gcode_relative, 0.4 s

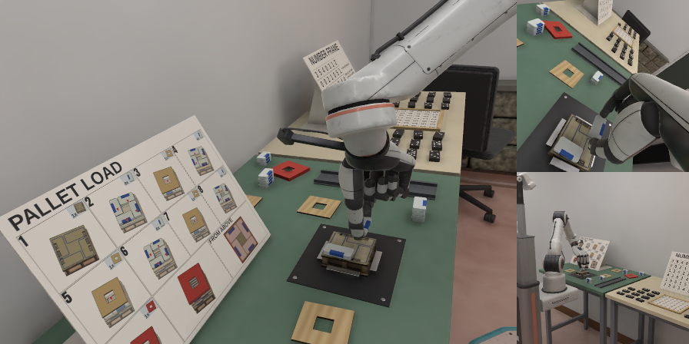R 536 237 78, 0 -1 -100, -4 -100 1, 28, tips 21 32 177, 22 100 178, 9 63 90, -14 59 80, -31 59 72. Base. Camera 419 872 483, 41 -81 -42, -90 -42 -9

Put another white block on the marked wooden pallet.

G91 G1 X-8.6 Y36.5 Z-6.9 A0.0 B-0.1 C0.9 S12.9
M100 (middle) 0.0 1.2 -1.0
M100 (ring) -0.5 1.3 -0.4
